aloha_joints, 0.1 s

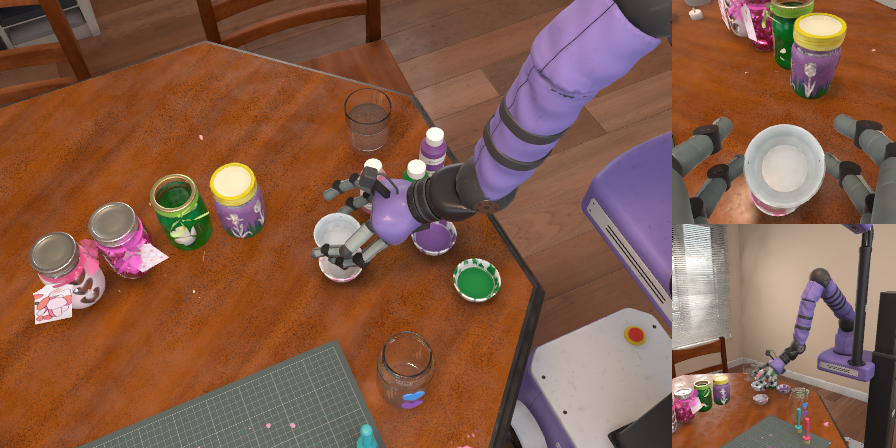R joints -83 43 -8 126 18 -41 93, 256 538 103, 42 68 -60, 85 -53 0, 84, tips 18 -50 147, 18 50 147, -18 39 148, -18 -40 147. Torso joints 537. Camera -229 702 948, 49 -17 -85, -39 -92 -4
[-1.454, 0.756, -0.144, 2.204, 0.310, -0.718, 1.621, 0.66, 0.018, -0.050, 0.147, 0.018, 0.050, 0.147, -0.018, 0.039, 0.148, -0.018, -0.040, 0.147, 0.537]

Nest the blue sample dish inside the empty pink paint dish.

[-1.446, 0.816, -0.122, 2.194, 0.297, -0.770, 1.631, 0.67, 0.018, -0.050, 0.147, 0.018, 0.050, 0.147, -0.018, 0.034, 0.147, -0.018, -0.034, 0.147, 0.537]
